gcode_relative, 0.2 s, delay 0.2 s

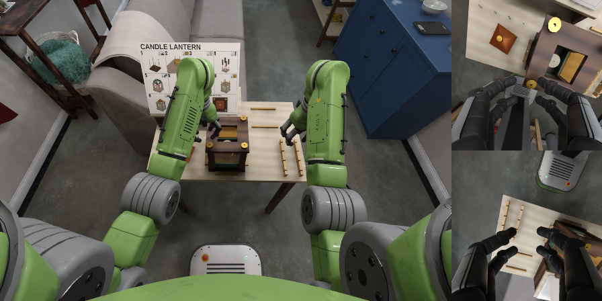R 489 -246 1075, 0 0 -100, -30 95 0, 33, tips 18 -24 147, 18 25 147, -18 24 146, -18 -24 146. L 509 73 1068, 0 0 -100, 27 -96 0, 33, tips 18 24 146, 18 -25 147, -18 -23 146, -18 24 146. Base. Camera 100 -1 1654, 50 0 -87, 0 -100 0

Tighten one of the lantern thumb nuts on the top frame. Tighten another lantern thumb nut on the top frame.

T1 G91 G1 X-1.4 Y18.7 Z-2.4 A-0.1 B0.0 C20.6 S32.7
T2 G91 G1 X12.0 Y0.4 Z7.3 A0.0 B0.0 C20.3 S33.8
T2 M100 (middle) 0.0 -0.9 -0.1
